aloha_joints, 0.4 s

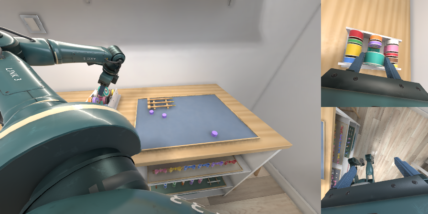R joints -15 136 41 93 -44 102 -148, 379 -295 1107, 0 0 -100, 0 -100 0, 110. L joints 36 119 -47 104 -98 98 -44, 194 657 915, -37 44 -82, 63 76 12, 56. Torso joints 244. Base. Head 49 37. Camera 87 65 1186, 53 60 -60, 75 -66 0
[0.632, 2.074, -0.812, 1.813, -1.717, 1.714, -0.771, 0.51, -0.263, 2.370, 0.720, 1.629, -0.765, 1.780, -2.588, 1.00, 0.244, 0.000, 0.000, 0.000, 0.852, 0.646]

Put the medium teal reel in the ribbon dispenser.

[0.561, 2.051, -0.871, 1.708, -1.794, 1.702, -0.747, 0.42, -0.262, 2.370, 0.720, 1.630, -0.766, 1.780, -2.589, 1.00, 0.244, 0.000, 0.000, 0.000, 0.851, 0.646]
